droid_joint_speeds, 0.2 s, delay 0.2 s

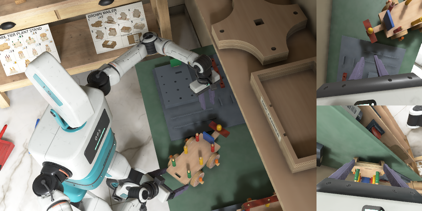R joints 87 41 -109 123 -132 32 -142, 420 22 61, 31 65 -69, -91 42 0, 110. L joints 81 67 -72 95 -92 95 -13, 479 387 131, 8 -6 -100, -65 -76 -1, 38. Torso joints 286. Base. Camera 735 -601 1587, -27 52 -81, 95 30 -12

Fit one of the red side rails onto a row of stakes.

[0.00, 0.00, 0.00, 0.00, 0.00, 0.00, 0.00, 0.22, -0.13, 0.31, -0.01, -0.36, 0.01, -0.07, -1.02, 0.70, 0.001, 0.000, 0.000, 0.00]
